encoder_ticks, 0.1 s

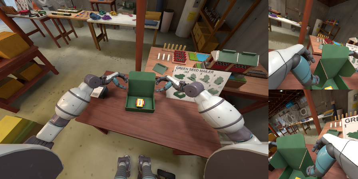R joints 10 49 -15 119 62 -41 48, 568 -186 180, 4 77 -64, 100 -7 -1, 63, tips 22 12 153, 30 95 154, 6 95 154. L joints 23 37 -24 114 63 -52 39, 592 72 180, -12 -75 -65, -99 14 2, 53, tips 21 -17 153, 30 -92 154, 6 -91 154. Torso joints 554. Base. Head 0 54. Camera 122 0 744, 59 0 -81, 0 -100 0
2166,2608,1877,3402,2748,1583,2594,63,22,12,153,30,95,154,6,95,154,2308,2472,1780,3340,2765,1461,2487,53,21,-17,153,30,-92,154,6,-91,154,554,0,0,2048,2048,2662

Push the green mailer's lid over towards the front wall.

2185,2644,1890,3393,2780,1565,2582,63,22,15,153,30,98,154,5,98,155,2322,2506,1791,3320,2830,1455,2426,48,21,-22,154,30,-90,155,6,-91,154,554,0,0,2048,2048,2662
